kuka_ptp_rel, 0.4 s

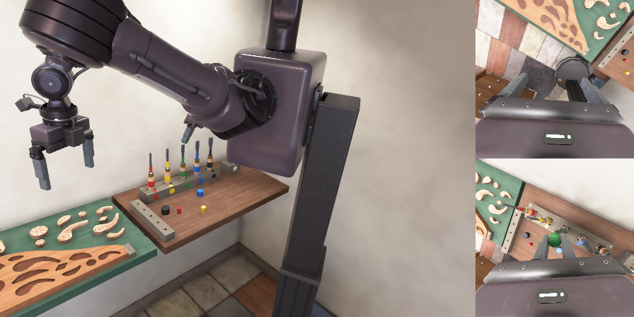R joints 53 78 -66 104 -58 -4 105, 491 -346 243, 31 23 -92, 12 -97 -20, 23. L joints 146 55 -143 116 -75 24 140, 426 307 400, 0 0 -100, 0 -100 0, 110. Torso joints 898. Base. Camera -122 764 765, 28 -86 -43, -93 -36 9

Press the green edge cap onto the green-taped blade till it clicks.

R: PTP_REL {A1 0.15, A2 -0.63, A3 0.17, A4 -1.75, A5 -0.21, A6 0.42, A7 -0.22}
R: GRIP(11.6)
L: PTP_REL {A1 0.10, A2 0.09, A3 0.00, A4 0.15, A5 -0.05, A6 -0.04, A7 0.06}
